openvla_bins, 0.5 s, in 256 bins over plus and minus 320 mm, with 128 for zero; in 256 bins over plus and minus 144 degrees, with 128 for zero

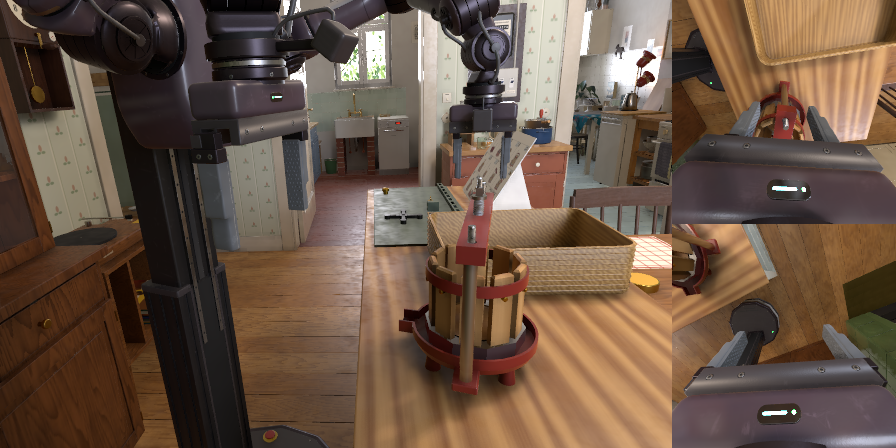R -67 -9 396, 6 95 31, -41 31 -86, 110. L 267 -97 766, 7 95 31, 95 4 -32, 68. Base. Camera 447, -6 -95 -31

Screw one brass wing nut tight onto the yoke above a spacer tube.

128 128 128 128 128 128 255 146 122 183 128 124 127 157 128 128 128
